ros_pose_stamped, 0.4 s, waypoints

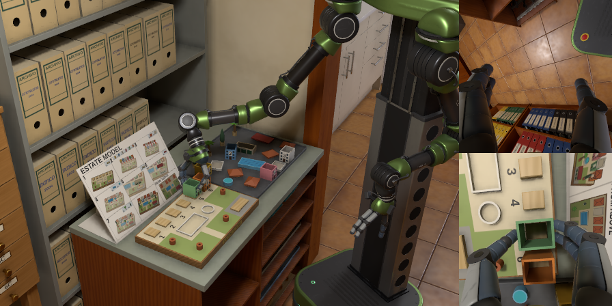R 653 -323 870, 34 18 -92, 49 -87 1, 51, tips 0 -34 145, 12 34 146, -12 34 146. L 236 215 828, 43 0 -90, -90 1 -43, 126, tips 0 75 145, 12 -74 147, -12 -74 147. Base. Camera 1457 1282 2095, -44 -73 -52, -86 52 0
right_pose: {position: {x: 0.6533, y: -0.3234, z: 0.8698}, orientation: {x: -0.949, y: -0.246, z: -0.191, w: 0.047}}
right_gripper: {position: 0.0508}
right_thumb: {thumb_x: 0.0000, thumb_y: -0.0339, thumb_z: 0.1448}
right_index: {index_x: 0.0115, index_y: 0.0341, index_z: 0.1465}
right_middle: {middle_x: -0.0115, middle_y: 0.0340, middle_z: 0.1464}
left_pose: {position: {x: 0.2359, y: 0.2153, z: 0.8277}, orientation: {x: -0.688, y: 0.691, z: -0.156, w: 0.158}}
left_gripper: {position: 0.1261}
left_thumb: {thumb_x: 0.0000, thumb_y: 0.0752, thumb_z: 0.1454}
left_index: {index_x: 0.0115, index_y: -0.0741, index_z: 0.1465}
left_middle: {middle_x: -0.0115, middle_y: -0.0741, middle_z: 0.1465}
base: {forward: 0.0000, left: 0.0000, turn_left: 0.000}

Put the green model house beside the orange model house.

right_pose: {position: {x: 0.6535, y: -0.3232, z: 0.8615}, orientation: {x: -0.949, y: -0.247, z: -0.189, w: 0.043}}
right_gripper: {position: 0.0363}
right_thumb: {thumb_x: 0.0000, thumb_y: -0.0214, thumb_z: 0.1424}
right_index: {index_x: 0.0115, index_y: 0.0224, index_z: 0.1445}
right_middle: {middle_x: -0.0115, middle_y: 0.0224, middle_z: 0.1444}
base: {forward: 0.0000, left: -0.0001, turn_left: 0.000}
